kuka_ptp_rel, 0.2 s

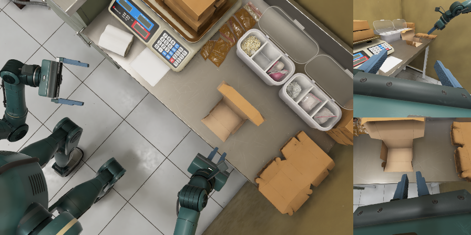R joints -32 110 25 108 -104 39 31, 541 -407 103, 69 1 -72, 14 -98 12, 19. L joints 7 -2 3 135 62 -77 133, 418 60 138, 53 -85 -7, -83 -50 -23, 110. Torso joints 238. Camera 468 -275 1014, 8 5 -100, 66 -75 1

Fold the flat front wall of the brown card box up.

R: PTP_REL {A1 -4.95, A2 4.19, A3 0.64, A4 -4.24, A5 4.92, A6 -2.84, A7 -1.37}
L: PTP_REL {A1 -0.10, A2 0.01, A3 0.04, A4 -0.03, A5 0.06, A6 0.06, A7 -0.12}
